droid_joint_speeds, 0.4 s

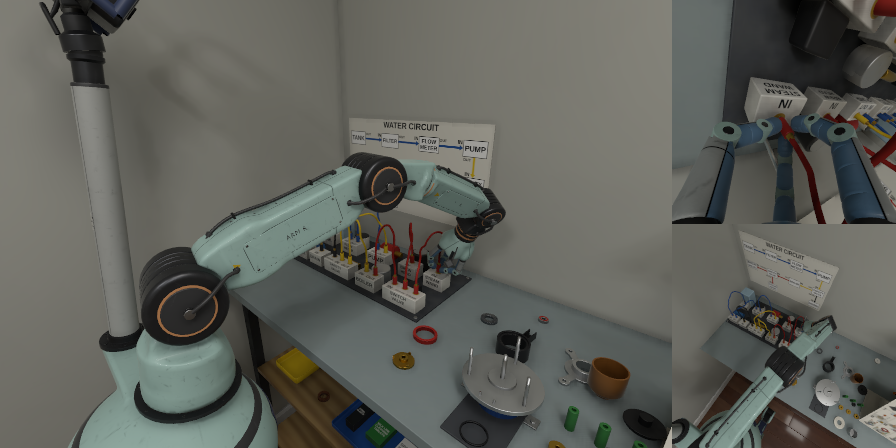R joints 13 59 51 35 68 -107, 666 -28 71, 10 50 -86, 16 85 51, 14, tips 0 -11 144, 13 10 146, -14 10 146. Torso joints 274. Base. Camera -153 -513 590, 61 70 -38, 74 -67 -5

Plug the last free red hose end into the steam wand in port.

[-0.14, -0.09, -0.08, -0.45, 0.00, 0.37, 0.90, 0.000, 0.000, 0.000, 0.000, 0.000, 0.000, 0.000, 0.000, 0.000, 0.000, 0.000, 0.000, 0.000]
